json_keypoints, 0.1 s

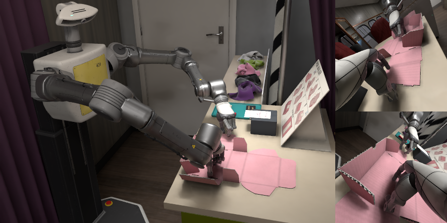R 672 -64 857, 0 1 -100, -8 100 1, 30, tips 14 19 122, 16 83 123, 7 47 80, -11 43 71. L 649 208 860, 15 -20 -97, -58 77 -25, 30, tips 14 -18 121, 16 -83 123, 7 -47 80, -11 -43 71. Base. Camera 995 -1055 1581, -41 81 -41, 91 42 -7
{"right": {"points": [672.0, -64.9, 976.6, 674.1, -88.7, 856.4, 670.2, -38.8, 856.9], "thumb": [14.5, 18.7, 122.1], "index": [16.3, 82.9, 123.3], "middle": [6.7, 47.0, 80.3], "ring": [-10.9, 43.4, 71.3]}, "left": {"points": [630.3, 231.1, 976.1, 634.1, 226.9, 853.6, 663.5, 188.1, 866.2], "thumb": [14.5, -18.4, 121.3], "index": [16.3, -82.6, 123.2], "middle": [6.6, -47.2, 80.5], "ring": [-10.6, -43.0, 71.5]}, "base": [0.0, 0.0, 0.000]}

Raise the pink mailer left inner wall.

{"right": {"points": [672.3, -66.1, 963.8, 674.3, -92.4, 843.4, 669.7, -36.2, 844.2], "thumb": [13.5, 15.0, 125.0], "index": [15.3, 88.0, 125.3], "middle": [6.7, 46.9, 81.1], "ring": [-11.6, 43.4, 71.5]}, "left": {"points": [631.8, 224.1, 973.0, 635.5, 219.3, 850.6, 664.8, 180.8, 863.2], "thumb": [14.3, -18.7, 121.7], "index": [16.3, -82.5, 123.2], "middle": [6.6, -47.2, 80.6]}, "base": [0.0, 0.0, -0.001]}
